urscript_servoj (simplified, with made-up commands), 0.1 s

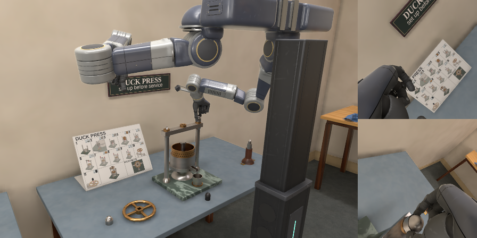R joints 23 37 -62 83 -5 -108 97, 513 -191 334, 0 0 -100, 41 -91 0, 13, tips 15 27 124, 16 66 125, 7 45 62, -10 43 56, -22 42 51. L joints 69 83 -81 106 74 -65 20, 504 258 527, 0 0 -100, -95 30 0, 29, tips 16 -17 107, 16 -77 108, 6 -44 74, -9 -40 66, -21 -39 60. Torso joints 836. Base. Camera -518 770 740, 75 -60 -28, -62 -78 2
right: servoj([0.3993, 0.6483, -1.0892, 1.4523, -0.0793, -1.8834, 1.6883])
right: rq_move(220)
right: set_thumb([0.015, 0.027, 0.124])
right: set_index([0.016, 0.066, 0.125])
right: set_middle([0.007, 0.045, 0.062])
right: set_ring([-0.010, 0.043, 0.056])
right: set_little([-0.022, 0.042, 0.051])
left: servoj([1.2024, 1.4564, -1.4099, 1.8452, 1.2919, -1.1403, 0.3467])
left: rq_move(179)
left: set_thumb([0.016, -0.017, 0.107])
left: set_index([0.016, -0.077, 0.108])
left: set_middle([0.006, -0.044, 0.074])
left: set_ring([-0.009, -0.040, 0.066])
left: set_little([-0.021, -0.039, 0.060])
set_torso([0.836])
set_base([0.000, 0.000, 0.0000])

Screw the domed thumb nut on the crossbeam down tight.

right: servoj([0.3963, 0.6495, -1.0875, 1.4533, -0.0827, -1.8915, 1.6960])
right: rq_move(255)
right: set_thumb([0.017, 0.046, 0.118])
right: set_index([0.018, 0.046, 0.119])
right: set_ring([-0.011, 0.043, 0.056])
left: servoj([1.2054, 1.4557, -1.4095, 1.8482, 1.2924, -1.1403, 0.3466])
left: set_middle([0.006, -0.044, 0.073])
set_base([0.000, 0.000, 0.0001])
